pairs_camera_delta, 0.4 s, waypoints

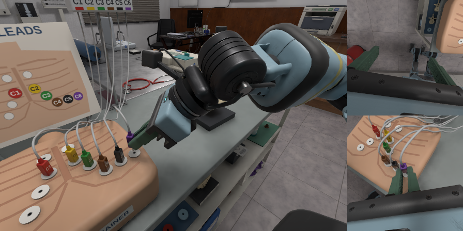R -70 47 315, -70 55 46, 11 -55 82, 12. L -420 71 -18, 0 83 55, 84 -30 45, 110. Base. Head -32 33. Camera 336, 0 -83 -55

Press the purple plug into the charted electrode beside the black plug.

R: position x=-1 y=+5 z=+4 grip=-12 | L: position x=+0 y=+0 z=+0 | base forward=+0 left=+0 turn_left=+0.0
